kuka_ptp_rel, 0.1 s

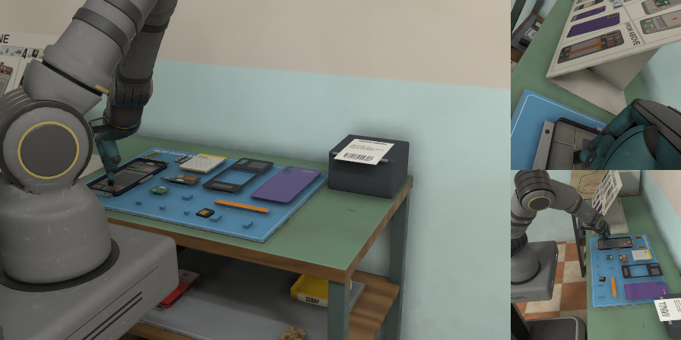R joints 33 37 57 127 -37 5 -14, 405 207 851, 1 0 -100, 50 87 0, 0, tips 18 36 68, 15 37 104, 5 36 63. Torso joints 535. Base. Camera -429 -538 1278, 82 44 -36, 46 -89 -3

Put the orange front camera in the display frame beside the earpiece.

PTP_REL {A1 0.56, A2 0.67, A3 0.46, A4 -0.30, A5 0.05, A6 0.74, A7 -0.19}
SET_index({index_x -1.0, index_y 0.0, index_z 0.0})
